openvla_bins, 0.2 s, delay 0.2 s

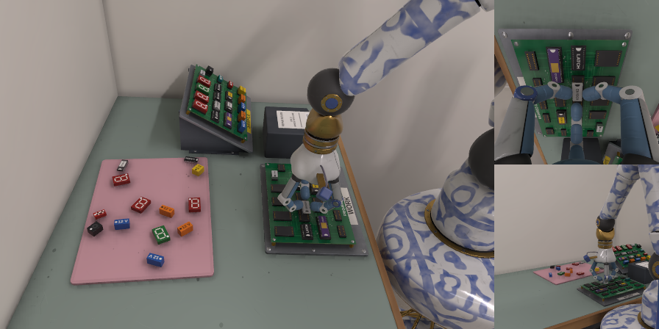R 116 81 787, -6 77 63, -87 -35 34, 20, tips 0 -16 133, 14 10 131, -18 10 132. Base. Camera 594, 6 -77 -63

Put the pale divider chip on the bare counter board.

128 131 130 128 128 127 9 128 128 128 128 128 128 128 128 128 128 128 128
